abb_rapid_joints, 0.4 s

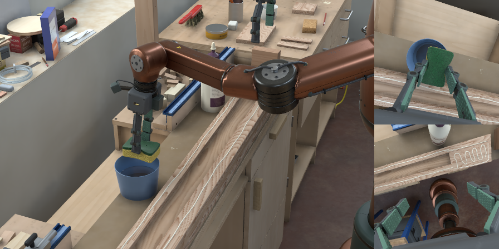R joints 98 41 -79 86 -76 89 -115, 510 -12 1258, 0 0 -100, 0 -100 0, 138. L joints 60 51 -49 64 72 -84 20, 723 441 1074, 13 -1 -99, -1 -100 1, 48. Torso joints 586. Camera 1 1770 2021, 34 -79 -51, -92 -39 -2
T_ROB_R: MoveAbsJ [98.4,40.9,-79.5,86.2,-75.8,88.6,-115.0], vmax, fine, tool0;
T_ROB_R: g_MoveTo 138.0;
T_ROB_L: MoveAbsJ [59.6,51.2,-49.3,63.8,71.7,-84.1,19.5], vmax, fine, tool0;
T_ROB_L: g_MoveTo 47.8;
Set_torso [586.3];

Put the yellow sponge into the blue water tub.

T_ROB_R: MoveAbsJ [98.4,40.9,-79.5,86.2,-75.8,88.6,-115.1], vmax, fine, tool0;
T_ROB_L: MoveAbsJ [59.7,51.7,-48.8,61.0,71.9,-83.1,16.3], vmax, fine, tool0;
T_ROB_L: g_MoveTo 46.8;
